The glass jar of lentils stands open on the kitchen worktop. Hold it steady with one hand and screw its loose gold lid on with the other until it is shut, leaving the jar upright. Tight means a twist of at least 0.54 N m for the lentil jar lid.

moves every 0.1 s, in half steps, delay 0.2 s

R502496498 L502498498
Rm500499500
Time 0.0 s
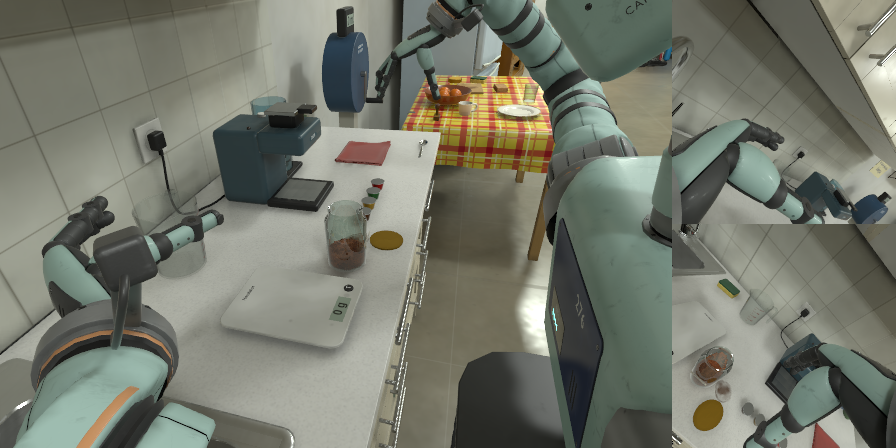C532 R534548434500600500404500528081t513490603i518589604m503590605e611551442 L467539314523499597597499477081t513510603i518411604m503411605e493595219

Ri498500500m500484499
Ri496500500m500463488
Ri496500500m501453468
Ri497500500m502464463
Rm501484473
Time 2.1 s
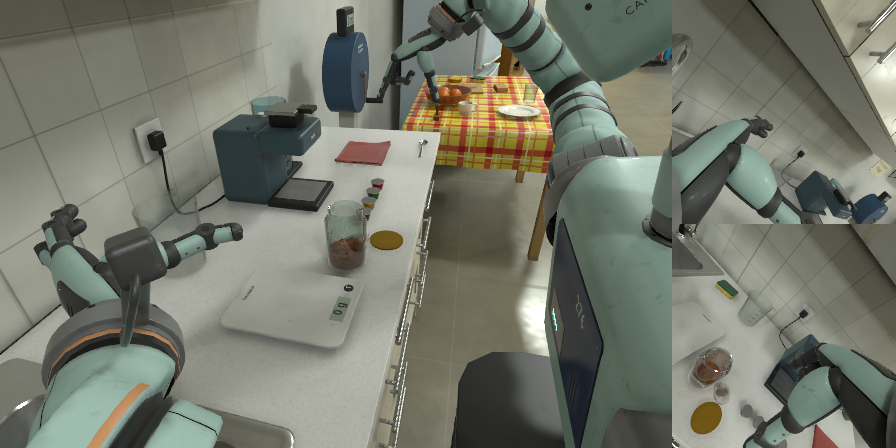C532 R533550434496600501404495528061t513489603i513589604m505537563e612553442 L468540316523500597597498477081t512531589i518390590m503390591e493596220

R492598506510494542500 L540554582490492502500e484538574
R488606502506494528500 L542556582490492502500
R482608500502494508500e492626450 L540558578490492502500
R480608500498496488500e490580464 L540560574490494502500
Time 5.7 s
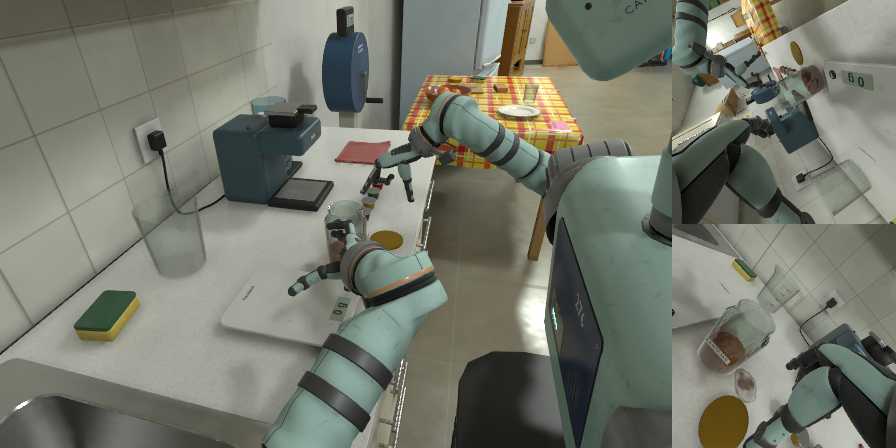C532 R525600436488599503403488520061t513489603i513589604m505537563e615598433 L490588366411529536461495408081t512531589i518390590m503389591e483597271

L508494518432532608500e490470520
L510494520432532606500e492470520
L512496520434530604500e492470518
L514500520436530602500e494470518
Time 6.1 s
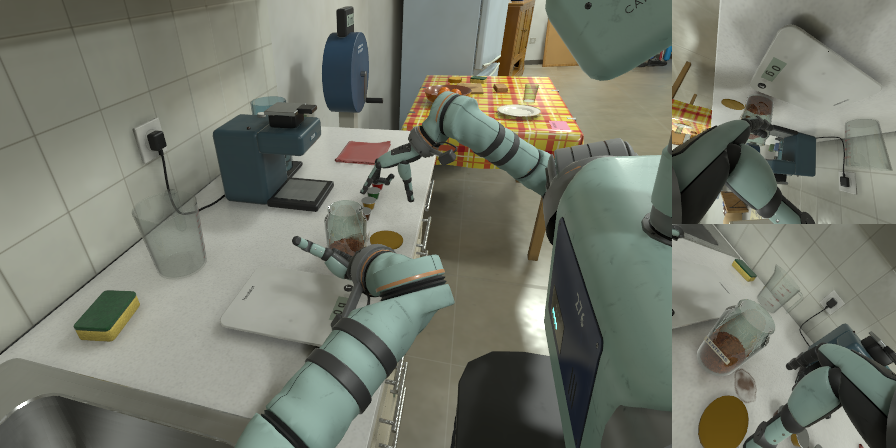C532 R526600436488599503403488520061t513489603i513589604m505537563e615598433 L491586371421478557477425438081t512531589i518390590m503389591e481590275

L516504518438528598500e494470516
L518506518440526594500e496472516
L516508516442524588500e498472516
L514512514444522584500e498474514
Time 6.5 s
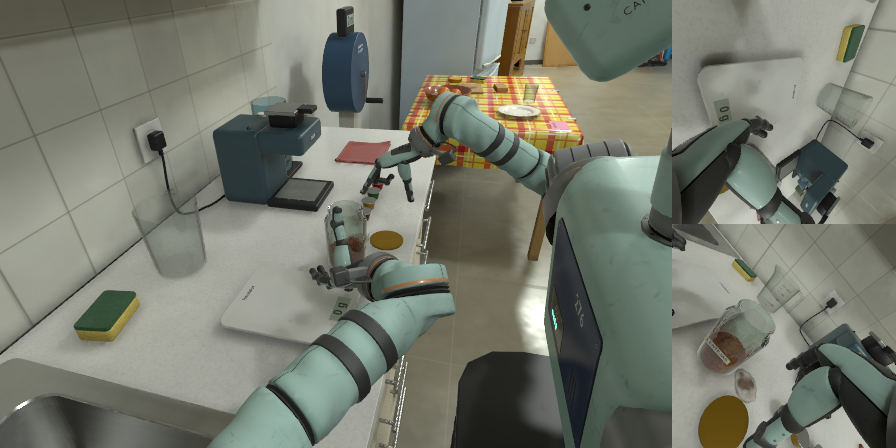C532 R525600436488599503403488520061t513489603i513589604m505537563e615598433 L496587378466467588544412483081t512531589i518390590m503389591e479582280

L512514510448520578500e498476512
L510516508452518570500e498478512
L508516506456516564500e498480510
L506514504460514556500e498482510
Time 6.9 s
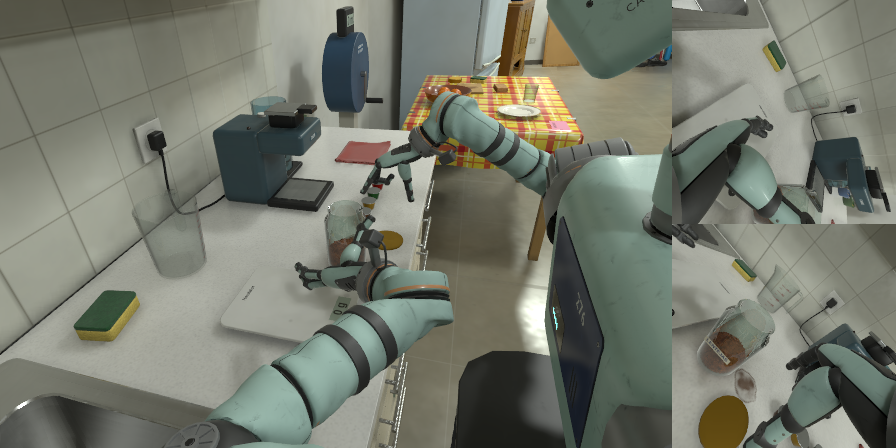C532 R526600436488599503403488520061t513489603i513589604m505537563e615598433 L499591381492489599583444500081t512531589i518390590m503389591e479578282

L504512502466512548500e498484508
L502512500472510540500e500488506
L502508498476508534500e500488504
L502504498482506526500e500490504
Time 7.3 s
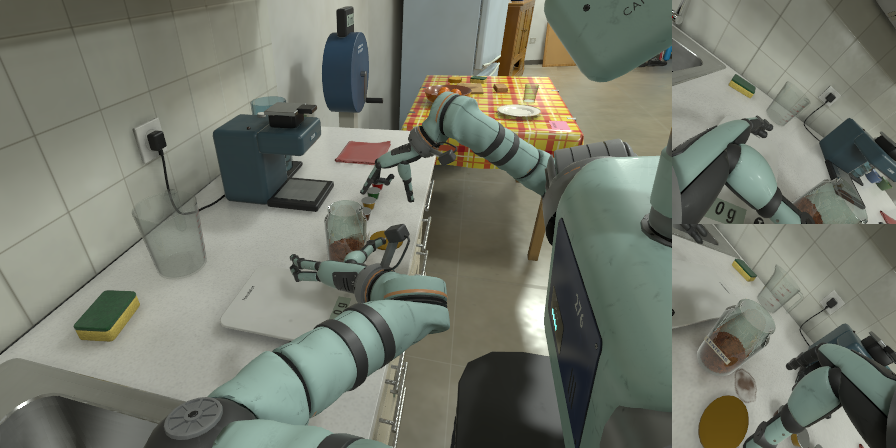C532 R525600436488599503403488520061t513489603i513589604m505537563e615598433 L500596382501516599598483502081t512531589i518390590m503389591e479574284

L502502498490504516500
L500500498496502508500
L500498498498500502500
hold
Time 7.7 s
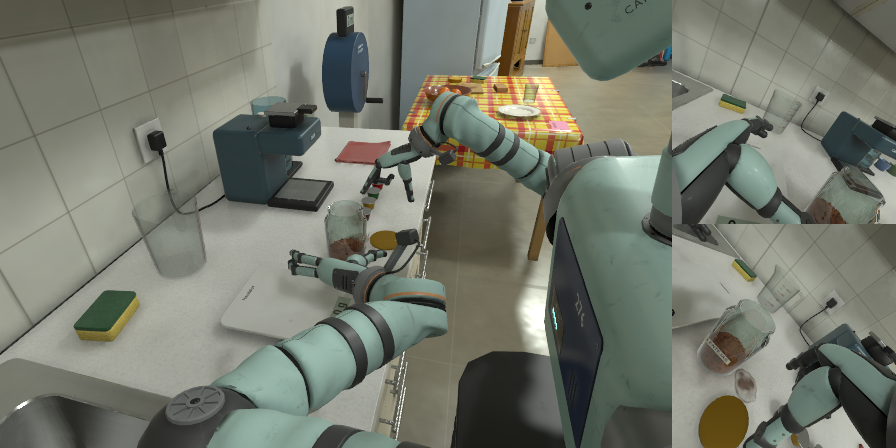C532 R526600436488599503403488520061t513489603i513589604m505537563e615598433 L500598382501527596600500499081t512531589i518390590m503389591e479572285

hold
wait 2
L504494496
L504494494
hold
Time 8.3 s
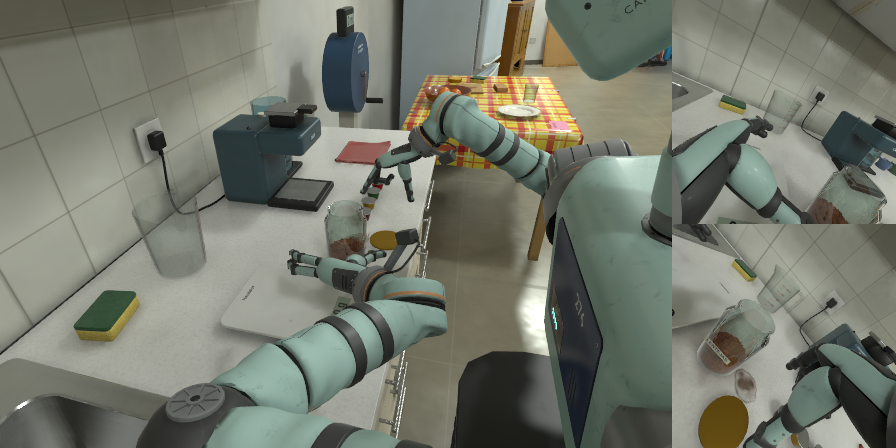C532 R526600436488599503403488520061t513489603i513589604m505537563e615598433 L500598382501528596600500499081t512531589i518390590m503389591e479571285

hold
R502500498
R502516498500500498500e496518492
R502534496498500494500e496526486
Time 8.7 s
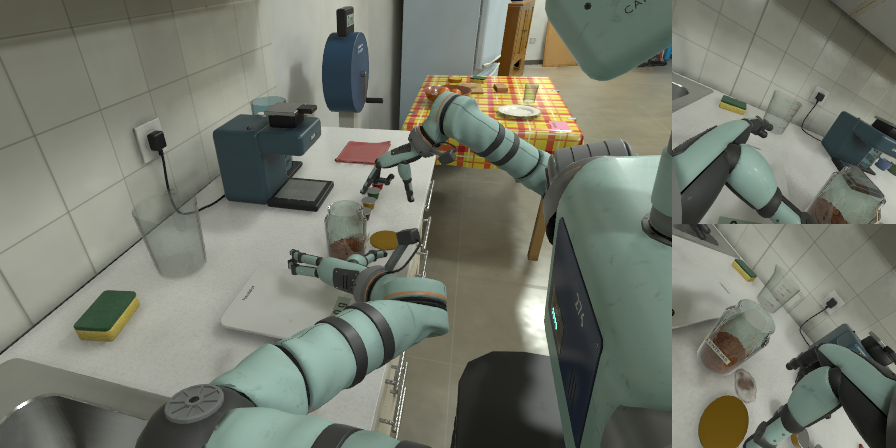C532 R525600436488599503403488520061t513489603i513589604m505537563e615598433 L500597382501528596600500499081t512531589i518390590m503389591e478571285

R502550496498500494500
R502558496498500492500
R502562496498500490500
R500560496500500490500
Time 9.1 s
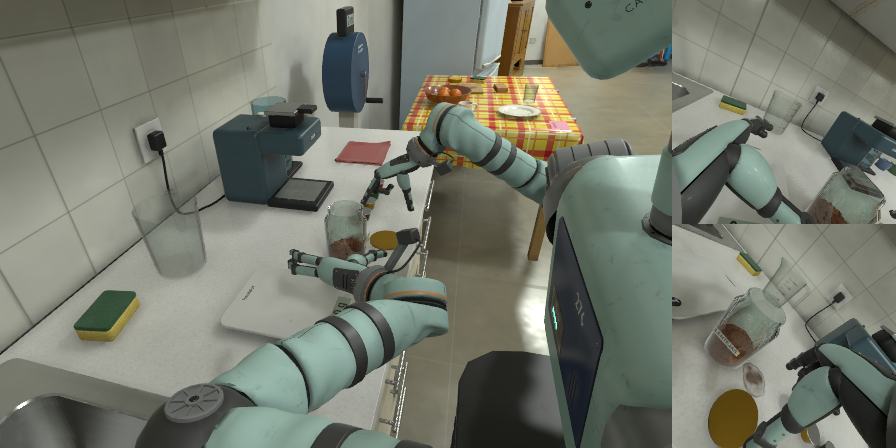C532 R526607436491600502402491520061t513489603i513589604m505537563e615603430 L500597382501528596600500499081t512531589i518390590m503389591e479571285

R500550496500500492500e496526482
R502538496498500494500e494522486
R502528496498500496500e496518488
R502520498
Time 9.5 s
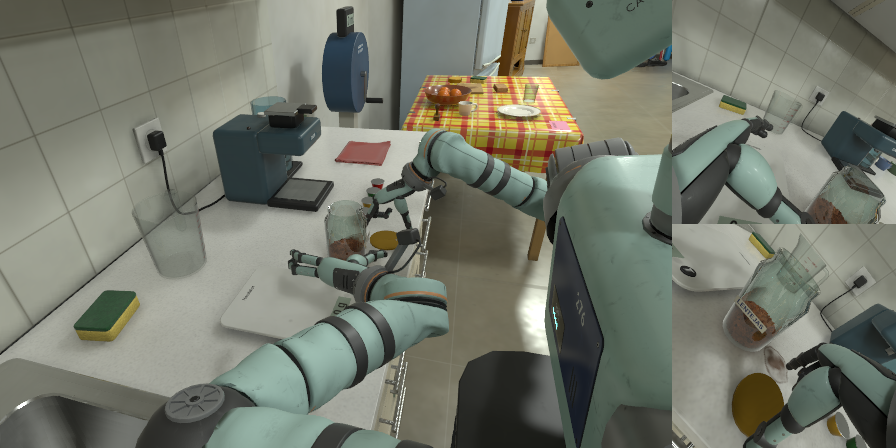C532 R526621436498600500402498520061t513489603i513589604m505537563e615609426 L500597382501528596600500499081t512531589i518390590m503389591e479571285

R500512498
R500508498
R502502498
hold
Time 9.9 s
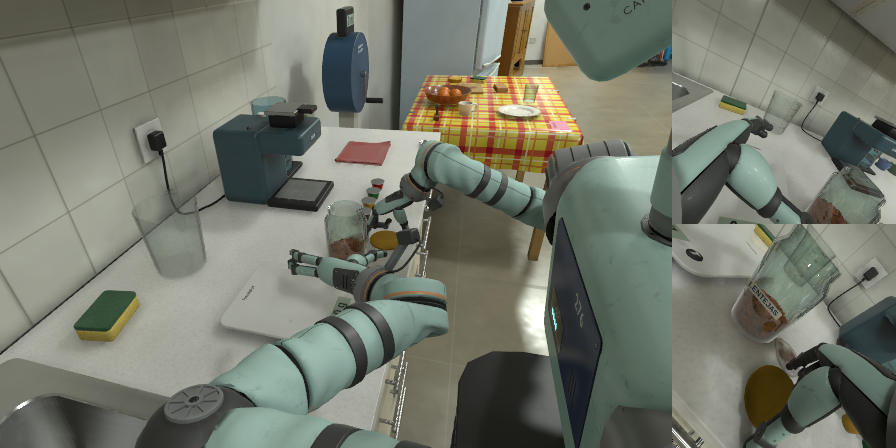C532 R526627436500600499402500520061t513489603i513589604m505537563e615612424 L500597382501528596600500499081t512531589i518390590m503389591e478571285

hold
R502502498t500503501i500497501
R502504498t500508501i500492501
R502504498t500511498i500488497
Rt500512496i500487495
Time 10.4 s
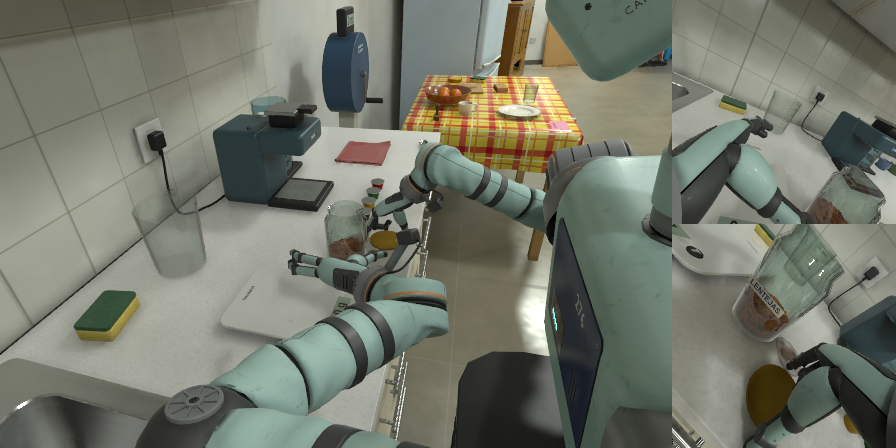C532 R526627436500600499402500520061t512489603i513589604m505537563e615612423 L500597382501528596600500499081t512531589i518390590m503389591e479571285

Rt501516491i500495502
Rt501515496i500496501
Rt500507503i500494501m500500498
Rt500503506i501491499m500500497
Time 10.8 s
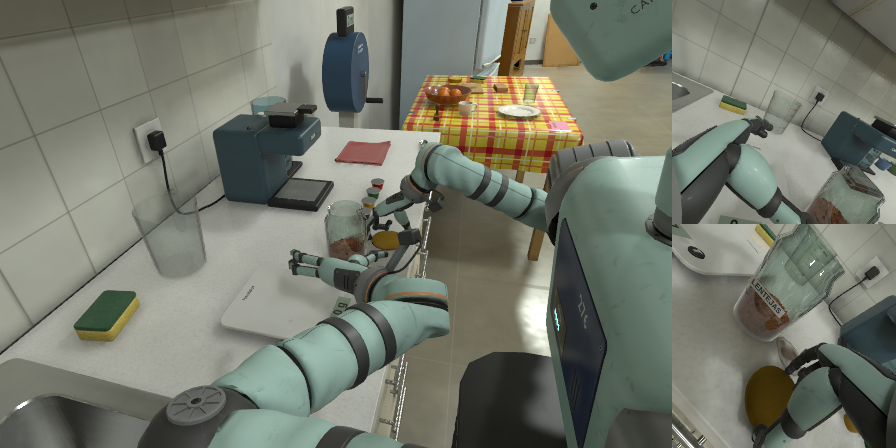C532 R526627436500600500402500520043t513502598i512579603m505537563e615612423 L501597382501528596600500499081t512531589i518390590m503389591e479571285

Rt500506502i501489497
Ri501493497m500500497
Rt501507499i500495498
Rt501507499i500493499m500500497
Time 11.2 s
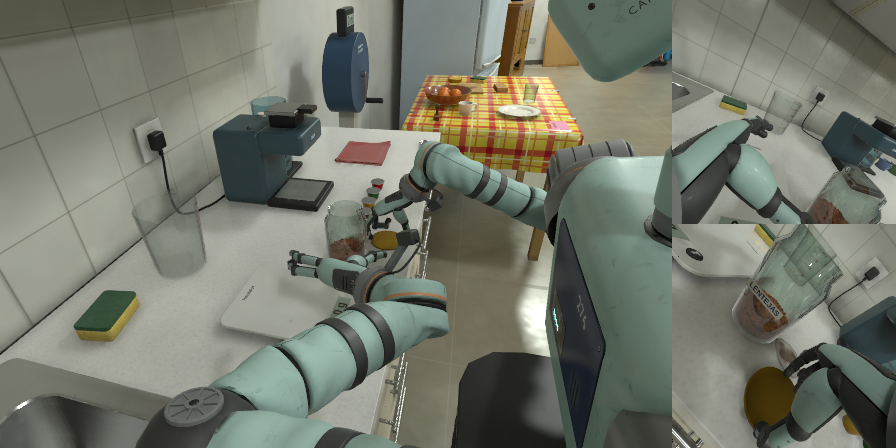C532 R526627436501600500402501520040t512503601i513574601m505537560e615612424 L500597382501528596600500499081t512531589i518390590m503389591e479571285

Ri500490499
Rt500507499i500488499m500500498
Rt501509499i501488499m500500498
hold
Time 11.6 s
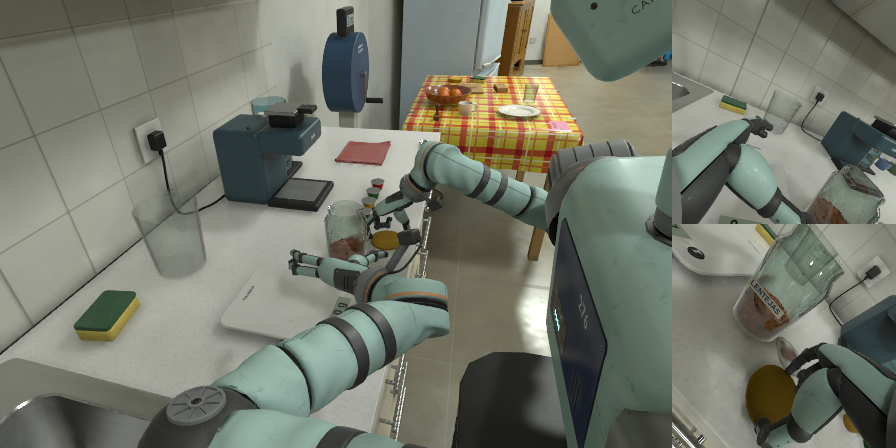C532 R526627436501600499402501520039t513505600i513576600m505537557e615612424 L501597382501528596600500499081t512531589i518390590m503389591e479571285

Rt500511499i501487499m500501498
hold
hold
hold
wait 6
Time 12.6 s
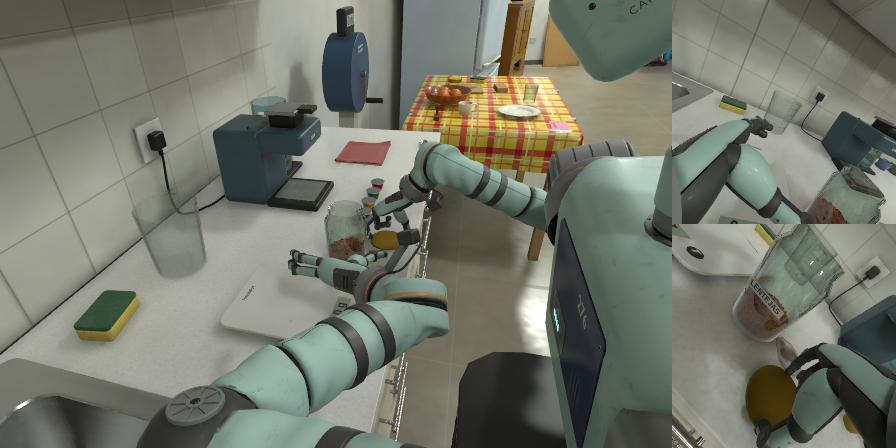C532 R526627436501600499402501520041t513504599i513576599m505538554e615612424 L500597382501528596600500499081t512531589i518390590m503389591e479571285

hold
hold
R500504498
hold
hold
hold
hold
R502502498
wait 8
R502496500
R502490500
R500482498
R500476496t500513500m500500499
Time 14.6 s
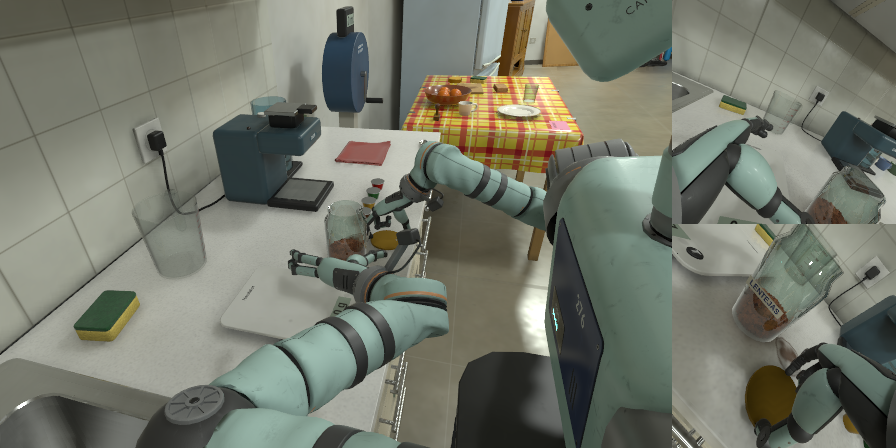C532 R526627436500600499402501520041t513503599i513575599m505538554e615612424 L500597382501528596600500499081t512531589i518390590m503389591e478571285

R502470496
R502462496
R502454498e492474522
R500446498e490466528
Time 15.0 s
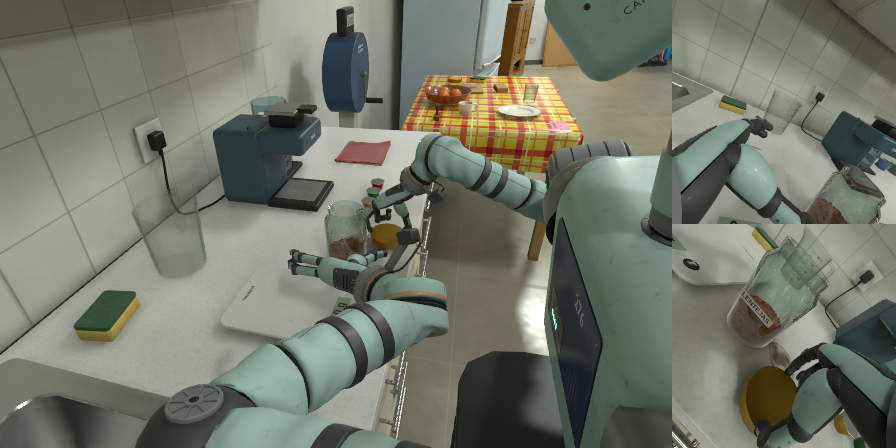C532 R526622436500600499402500520041t512503600i513575600m505538553e615609426 L500597382501528596600500499081t512531589i518390590m503389591e478571285

R498430496e490450536
R498418496e488436542
R496410494e484428542
R492412490e480424538 L500500496
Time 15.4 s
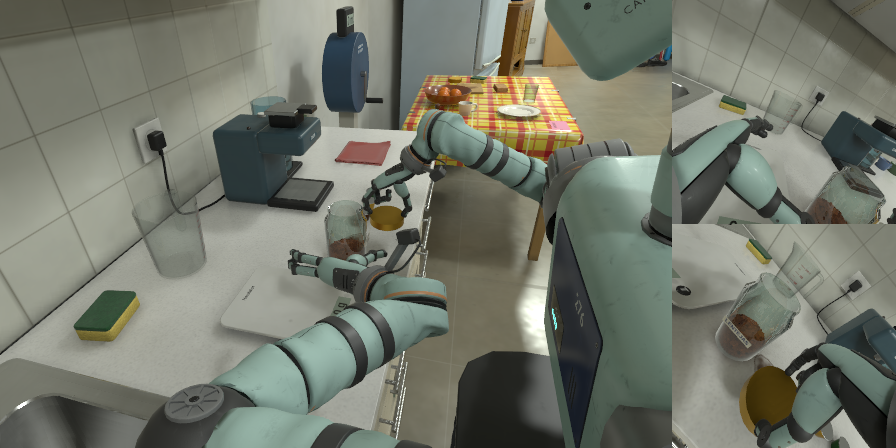C532 R525609436500600500402500520040t512504600i513575600m505538553e614600433 L500597382501528596600500499081t512531589i518390590m503389591e479571285

R484414484e474420534 L492514492504506500500
R476420476e468420530 L486530492510514500500
R462436466e458418526 L488538522512518500500
R448454456e454416522 L496538558512518498500
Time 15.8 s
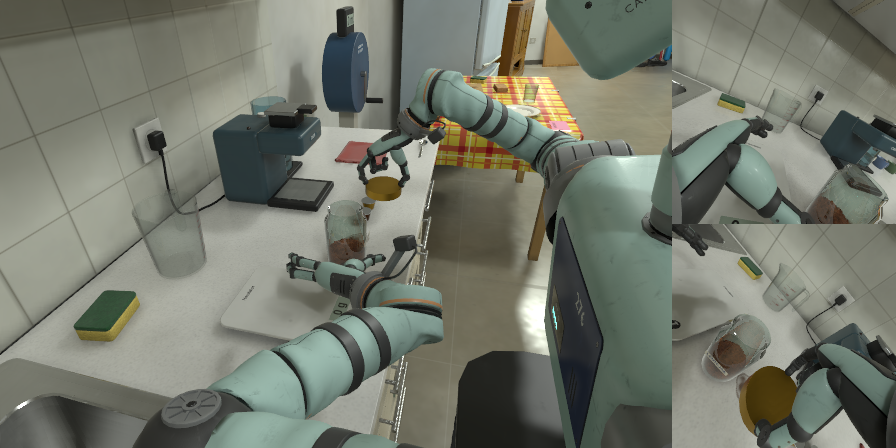C532 R523590434500600500402500520040t512504600i513575600m505538553e610583441 L499600381504526597600500496081t512531589i518390590m503389591e478571284

R438476450e446412516 L504526564510514498500
R438494450e448410506 L508512548506510500500
R450500458500500502500e460422500 L506502524
R468500468e468446496
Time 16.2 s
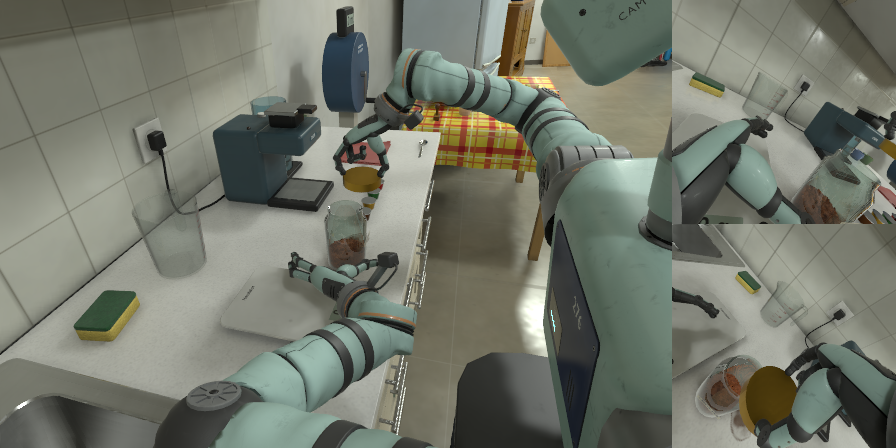C532 R510583424501600500402501520040t512504600i513575600m505538553e600563446 L499607392516518597599500484081t512531589i518390590m503389591e480574288

R484500482500500502500e486480500
R496498492
hold
hold
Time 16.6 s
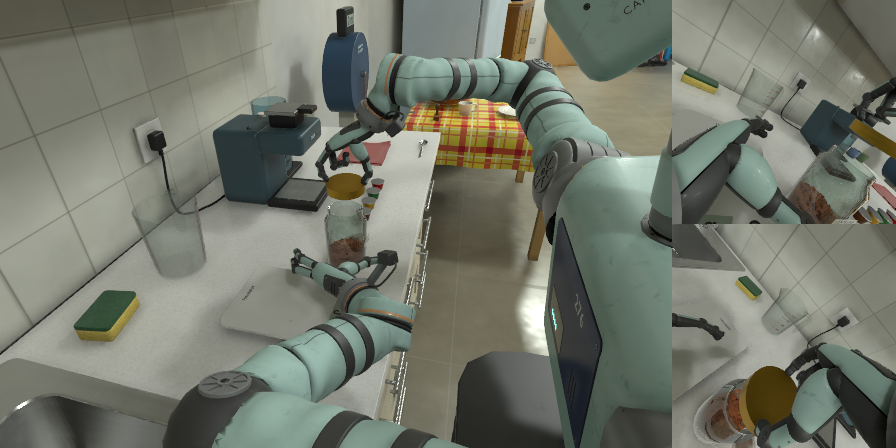C532 R504583419500600500402500521040t512504600i513575600m505538553e593550446 L500607394517517597598500483081t512531589i518390590m503389591e481574290

hold
hold
R502496494
R502494494
hold
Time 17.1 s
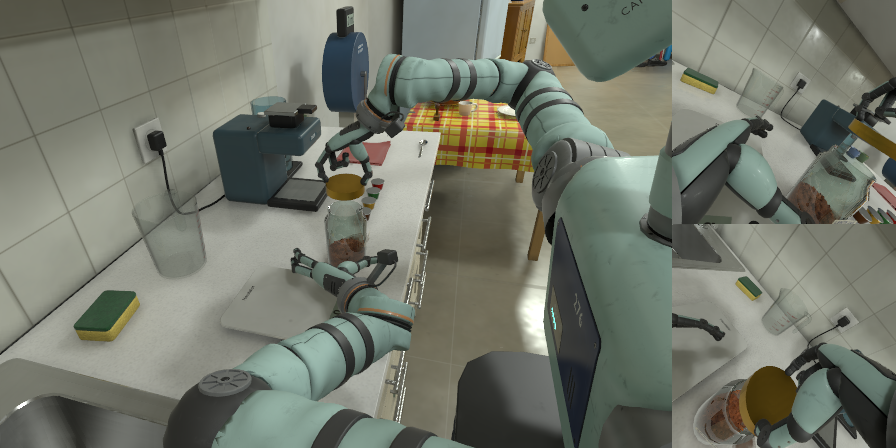C532 R504583419500600500402500520040t512504600i513575600m505538553e593550446 L500607394517517597598500483081t512531589i518390590m503389591e481574291

hold
R502510498498500500500 L504498510
R502522496 L504500524
R500528496496500498500 L508502536
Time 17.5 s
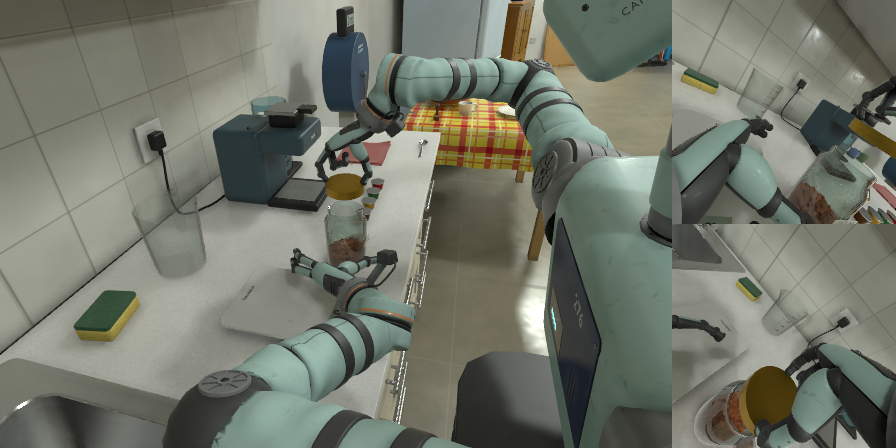C532 R504583419500600500402500520040t512504600i513575600m505538553e593550446 L499607394517517597598500483081t512531589i518390590m503389591e481574291

R500532498 L510504544
R502530498498500498500 L508506546
R502524496498500498500 L508504546
R502516496 L510504546
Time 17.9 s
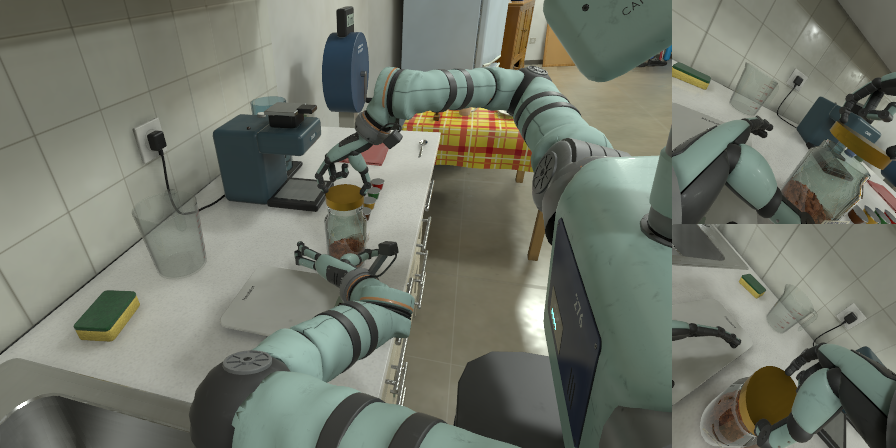C532 R503590419501600497402502520040t512504600i513575600m505538553e593555447 L501609404517517597598500483081t512531589i518390590m503389591e486575299

R502510498 L510504544
R502508498 L508502534e526512528
R502504496 L506500522e518514516
R502500496 L504498510e510508508
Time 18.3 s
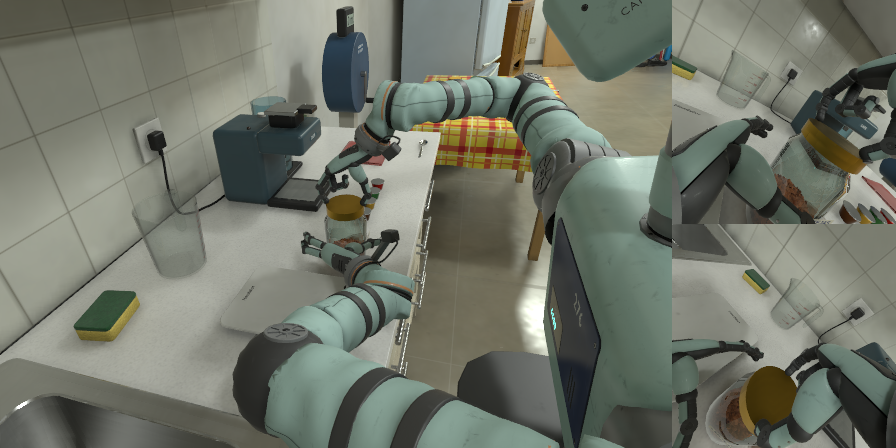C532 R503595419502600496402503520040t512504600i513575600m505538553e593557447 L503610414517517597598500483081t512531589i518390590m503389591e492577307

L500496500500498500500e506506504
hold
hold
L502498498
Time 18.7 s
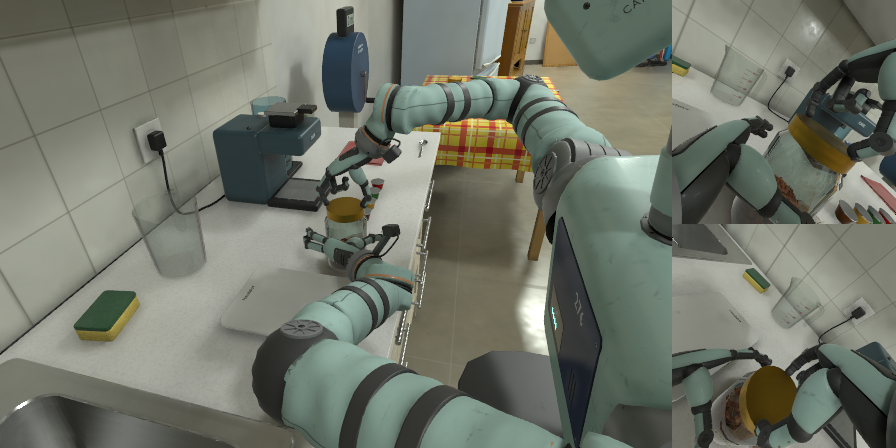C532 R503595419502600496402503520040t512504600i512575599m505538553e592557447 L503610417517517597599500483081t512531589i518390590m503389591e494578308

hold
R502496498
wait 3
Rt501511499i501489499 L504498502t500499501i500503502m500502501
Rt500505500i500496500 L504498506t500496504i500506505m500505504
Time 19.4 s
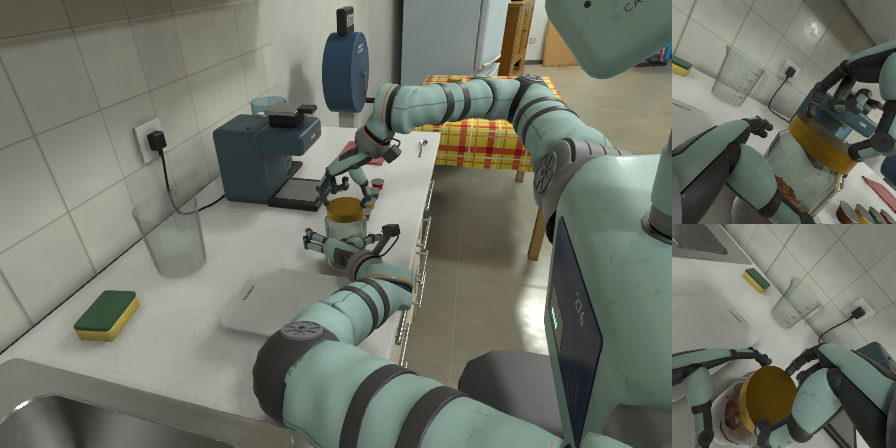C532 R503595419502600496402503520040t512504600i513575599m505538553e593557447 L503611417516517597599500483081t512531589i518390590m503389591e494579308

Rt500500501i500500501 L502498506
R502494496t500499502i500501502 L502498506t500496503i500505504m500504504
R502488496t501498503i500502503 L502498508t500497502i500506504m500504504
R502484498t502497504i500503504 L502498508i500506504m500505504
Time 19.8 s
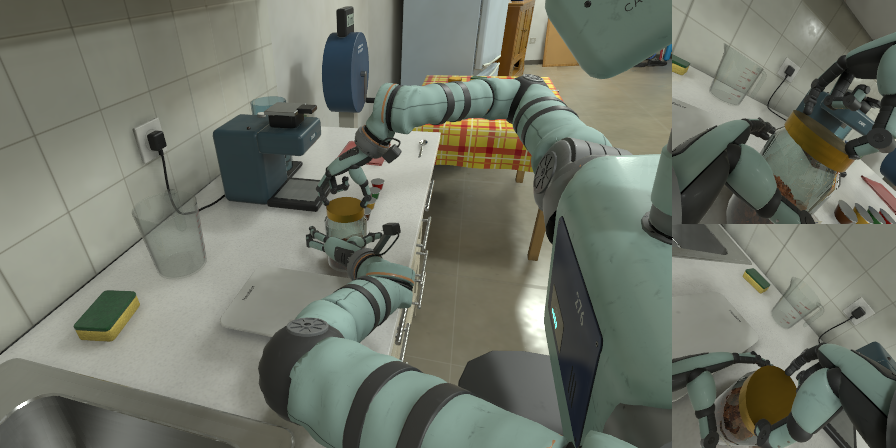C532 R504595419502600496402503520040t512504601i513575600m505538553e593557447 L503611418516517597599500483081t513528593i518395594m503394594e495579309

R500482498t502493503i500507504m500499503 L504498506t500498502i500505504m500506504
R502482496t501490500i500510501m500499506 L504498506t500497502i500505503m500506504
R502486496t499491498i501508499m500499506 Lt500497502i500506503m500505503
Rm500500505 Li500507503m500505503
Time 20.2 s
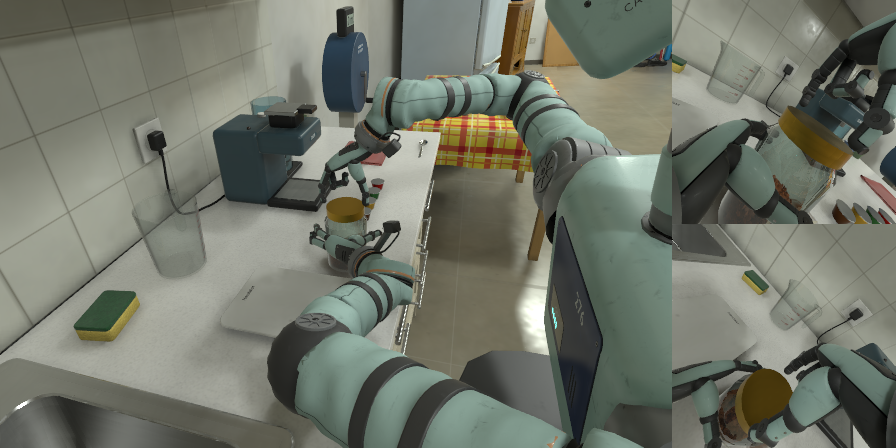C532 R503592419502600496402503520052t514496605i512584605m505537556e592555447 L504611421516517597599500483081t513524595i518402599m503401600e497579311

Rt499496499m500500504 Lt500502498i500504503m500505503
Ri500501500 Li500503502m500505503
R502498498 Li500504502m500505502
Rm500500501 L502496498t500502499i500501500m500505502
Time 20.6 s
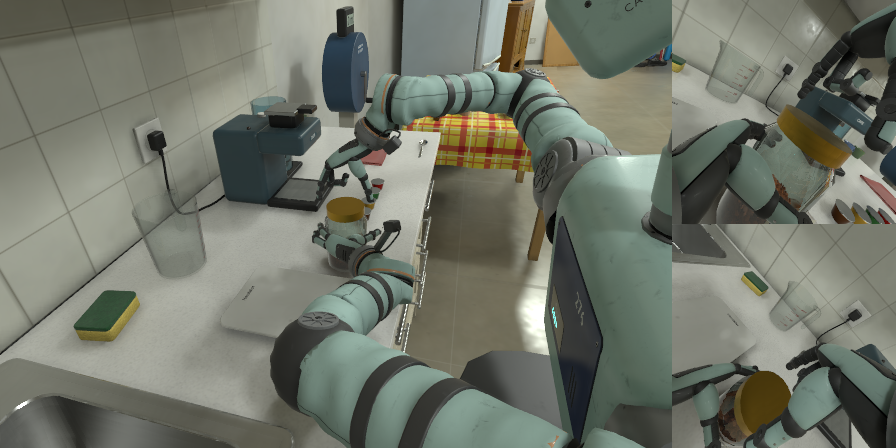C532 R503591419502600496402503520061t513489603i513589604m505537562e592554447 L504611421516517597599500483081t513525595i518407603m503407603e497579311

Ri501500500m500501511 Lt500502499m500505501
Ri503500500m499511529 Lm500504501
Ri504500500m498536540 Lm500505500
Rm499546530 Lt500501499m500505500
